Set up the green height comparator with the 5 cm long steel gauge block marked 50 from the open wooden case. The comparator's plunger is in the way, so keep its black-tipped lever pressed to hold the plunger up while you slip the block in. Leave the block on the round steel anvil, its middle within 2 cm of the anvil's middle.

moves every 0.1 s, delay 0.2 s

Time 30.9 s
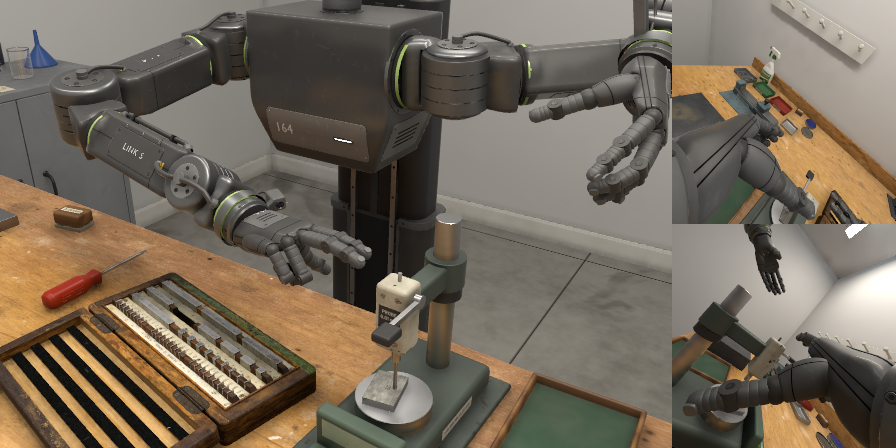C525 R496593401548576457552436444081t572478575i523620581m504628585r492534555l482533550e407568483 L551549388411543486472473592081t513510603i518411604m503411605r489410602l476412586e619550479

R498498507
R499499503500499500500
hold
hold
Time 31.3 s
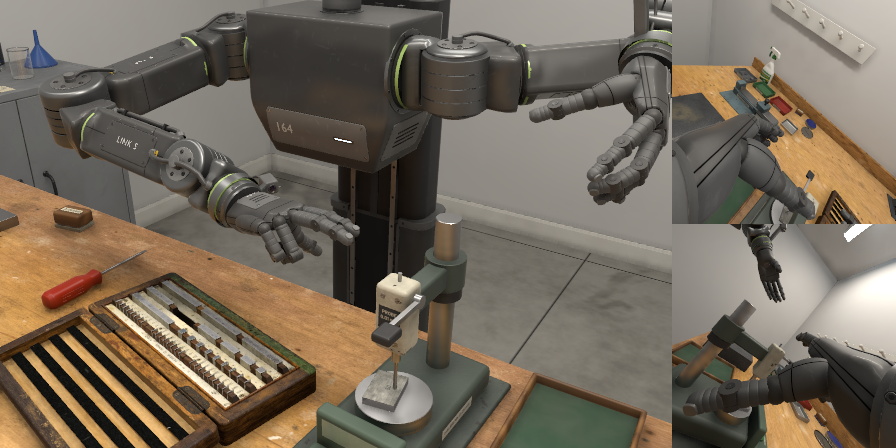C525 R495592405549576458552436444081t572478575i523620581m504628586r492534555l482533550e405568485 L552549388411543485472473592081t513510603i518411604m503411605r489410602l476412586e619550479

hold
R500499501
hold
hold
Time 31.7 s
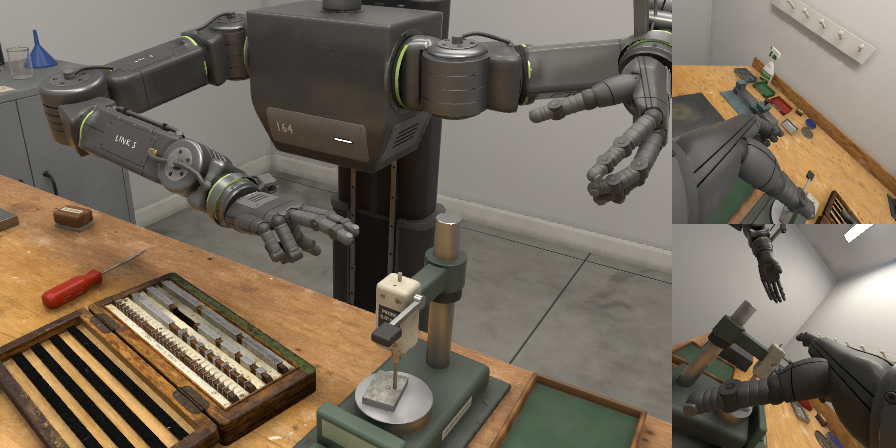C525 R495592405549576458553436444081t572478575i523620581m504628586r492534555l482533550e405567485 L551549388411543485472473592081t513510603i518411604m503411605r489410602l476412586e619550479

hold
hold
hold
hold
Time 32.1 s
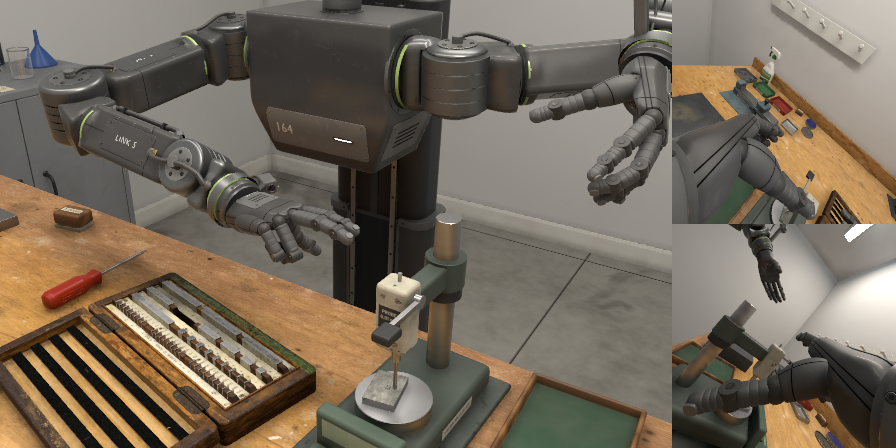C525 R495592404549576458553436444081t572478575i523620581m504628586r492534555l482533550e405567485 L552549388411543485472473592081t513510603i518411604m503411605r489410602l476412586e619550479

hold
hold
hold
hold
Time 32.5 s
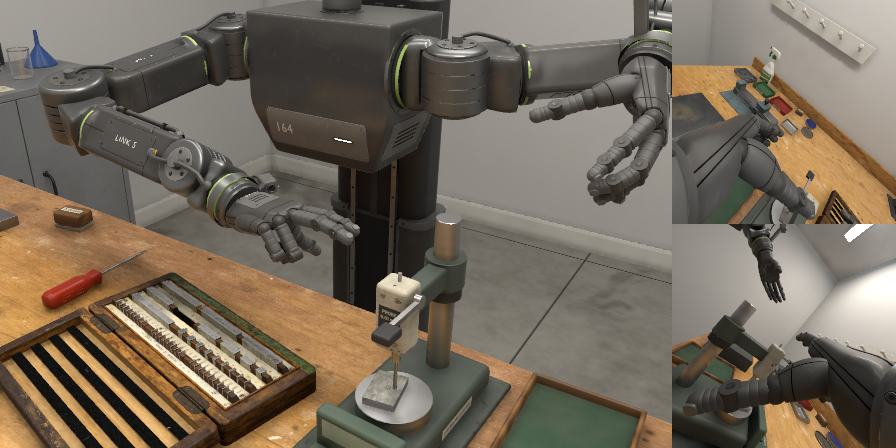C525 R495592404549576458553436444081t572478575i523620581m504628586r492534555l482533550e405567485 L552549388411543485472473592081t513510603i518411604m503411605r489410602l476412586e619550479

done
